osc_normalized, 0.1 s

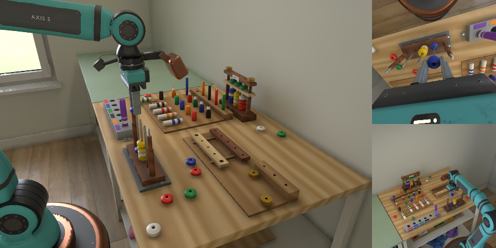R 422 -137 938, 0 0 -100, 19 98 0, 29. Base. Camera 135 -838 1258, 49 74 -45, 83 -56 -1

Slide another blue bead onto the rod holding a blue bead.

[0.003, 0.000, -0.021, 0.000, 0.000, 0.000, 1.00, 0.000, 0.000, 0.000]
